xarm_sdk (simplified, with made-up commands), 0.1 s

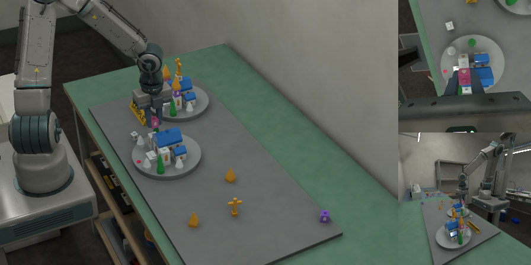R 431 85 962, 0 -1 -100, 100 0 0, 22. Base. Camera -89 -1307 2052, 35 71 -61, 90 -44 0
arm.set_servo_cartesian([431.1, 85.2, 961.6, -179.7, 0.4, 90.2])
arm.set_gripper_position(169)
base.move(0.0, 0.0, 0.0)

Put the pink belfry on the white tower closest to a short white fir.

arm.set_servo_cartesian([429.4, 92.3, 944.1, -179.7, 0.2, 90.3])
arm.set_gripper_position(8)
base.move(0.1, 0.0, 0.0)
